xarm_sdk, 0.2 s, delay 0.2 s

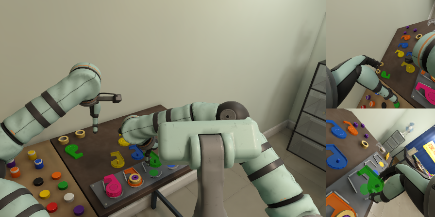R 576 8 72, 0 0 -100, 42 -91 0, 44, tips 13 10 105, 17 68 105, 3 66 105. L 576 205 254, 0 0 -100, -100 0 0, 81, tips 13 10 103, 18 -89 104, 3 -90 105. Base. Camera -120 177 689, 84 -22 -49, -22 -97 6
right.set_servo_cartesian([576.4, 8.3, 72.3, 179.9, 0.1, 24.8])
right.set_gripper_position(469)
right.move_thumb(12.6, 10.1, 104.6)
right.move_index(17.3, 67.8, 105.4)
right.move_middle(3.0, 66.5, 104.8)
left.set_servo_cartesian([576.1, 205.0, 253.6, 179.9, 0.0, -90.0])
left.set_gripper_position(850)
left.move_thumb(12.7, 10.3, 103.3)
left.move_index(17.8, -89.1, 104.3)
left.move_middle(3.4, -89.6, 105.2)
base.move(0.0, 0.0, 0.0)

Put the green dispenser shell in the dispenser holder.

right.set_servo_cartesian([576.0, 7.3, 63.7, 179.9, 0.1, 24.8])
right.set_gripper_position(312)
right.move_thumb(13.9, 27.2, 102.5)
right.move_index(16.9, 56.0, 104.1)
right.move_middle(3.3, 61.0, 103.8)
left.set_servo_cartesian([576.3, 204.2, 253.6, 179.8, 0.0, -90.0])
base.move(-0.1, 0.2, 0.0)
